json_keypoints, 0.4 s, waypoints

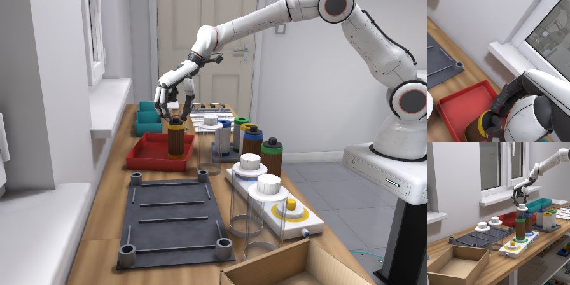R 682 -395 156, 0 1 -100, 100 1 0, 32, tips 22 38 177, 33 92 178, 9 92 178, -14 57 94, -30 55 85. Base. Camera 1004 760 484, -35 -87 -33, -93 37 3
{"arm": {"points": [682.3, -396.1, 276.1, 656.0, -395.6, 156.1, 708.2, -395.0, 156.0], "thumb": [21.5, 38.0, 176.7], "index": [33.3, 91.6, 178.1], "middle": [8.8, 91.7, 178.0], "ring": [-13.9, 57.3, 93.8], "little": [-30.0, 55.4, 84.7]}, "base": [0.0, 0.0, 0.000]}

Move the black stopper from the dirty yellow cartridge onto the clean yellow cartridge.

{"arm": {"points": [682.4, -396.6, 273.2, 663.5, -396.1, 153.2, 701.0, -395.6, 153.2], "thumb": [21.6, 45.7, 176.7], "index": [33.3, 83.3, 178.1], "middle": [8.8, 83.4, 178.0], "ring": [-13.9, 57.3, 93.6], "little": [-30.4, 55.8, 84.4]}, "base": [0.0, -0.1, 0.000]}
